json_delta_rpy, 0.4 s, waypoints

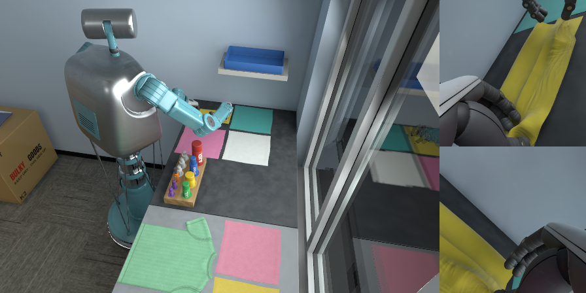R 613 -174 39, 26 15 -95, 82 49 30, 30, tips 15 24 124, 21 69 125, 4 69 125. L 490 -4 15, 1 0 -100, -100 0 -1, 21, tips 15 -33 124, 21 -71 125, 4 -67 125. Base. Camera -591 -1135 1193, 56 47 -68, 66 -75 2

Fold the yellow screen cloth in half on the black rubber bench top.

{"right": {"position": {"x": 1.9, "y": 1.7, "z": -11.1}, "rotation": {"roll": 0.3, "pitch": -0.2, "yaw": -0.1}, "grip": 0.32, "thumb": {"thumb_x": 0.1, "thumb_y": -0.5, "thumb_z": 0.2}, "index": {"index_x": 0.5, "index_y": 0.7, "index_z": 0.0}}, "left": {"position": {"x": -0.5, "y": -0.1, "z": -2.2}, "rotation": {"roll": 0.0, "pitch": 0.1, "yaw": 0.0}, "grip": 0.25, "thumb": {"thumb_x": 0.3, "thumb_y": 2.5, "thumb_z": 0.6}, "index": {"index_x": 0.0, "index_y": -0.7, "index_z": 0.1}, "middle": {"middle_x": 0.0, "middle_y": 0.0, "middle_z": 0.1}}, "base": {"forward": 0.1, "left": 0.0, "turn_left": 0.0}}
